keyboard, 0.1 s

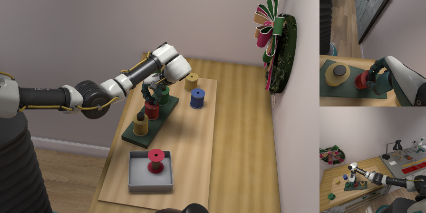R 4 947 1074, 0 100 0, -73 0 69, 21, tips 15 29 124, 24 64 125, 6 65 124, -10 40 63, -21 40 56. Base. Camera 1945, 2 67 74, 100 -3 0

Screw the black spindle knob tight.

> e6 x15 thumb 0 -4 2 index 0 2 2 middle 0 1 2 little 0 1 -1
